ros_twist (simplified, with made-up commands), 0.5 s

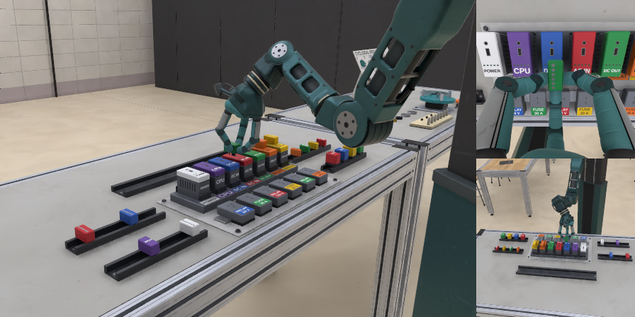R 497 225 926, 19 13 -97, 8 -99 -12, 13, tips 0 -17 151, 15 9 151, -9 5 149. Base. Camera -532 512 1245, 91 -26 -31, -27 -96 2

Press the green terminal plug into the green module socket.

twist: {linear: {x: 0.147, y: -0.113, z: -0.013}, angular: {x: 0.00, y: 0.00, z: 0.00}}
gripper: {position: 0.021}
thumb: {thumb_x: 0.000, thumb_y: 0.007, thumb_z: -0.009}
index: {index_x: -0.008, index_y: -0.006, index_z: -0.011}
middle: {middle_x: 0.007, middle_y: -0.004, middle_z: -0.008}
cmd_vel: {linear: {x: 0.000, y: 0.000}, angular: {z: 0.000}}
